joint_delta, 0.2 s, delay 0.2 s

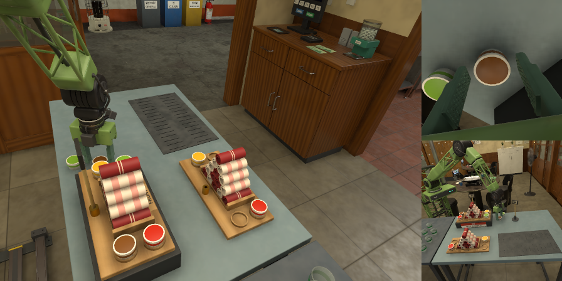R joints -12 59 91 0 31 5, 926 188 22, 0 0 -100, 12 -99 0, 62. Torso joints 736. Base. Camera 385 -221 595, 79 11 -60, 21 -97 9

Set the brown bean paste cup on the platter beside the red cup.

R500504500500496500500 B500500500
